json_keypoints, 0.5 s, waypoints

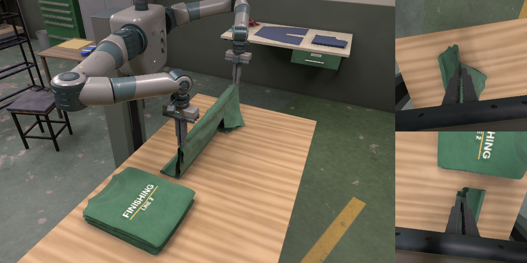R 407 -458 196, 1 0 -100, -99 16 -1, 5. L 504 158 196, 0 0 -100, 99 -16 1, 7. Base. Camera 720 -1303 872, -23 79 -57, 96 29 1
{"right": {"points": [405.6, -458.5, 316.1, 419.2, -460.0, 196.2, 394.4, -456.0, 196.0]}, "left": {"points": [503.8, 158.9, 315.9, 517.5, 156.2, 195.9, 491.2, 160.4, 195.8]}, "base": [0.0, 0.0, 0.000]}

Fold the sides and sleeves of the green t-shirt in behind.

{"right": {"points": [359.1, -450.8, 353.8, 372.7, -452.5, 233.9, 346.2, -448.2, 233.8]}, "left": {"points": [456.3, 166.9, 353.3, 469.3, 164.5, 233.3, 443.0, 168.8, 233.3]}}
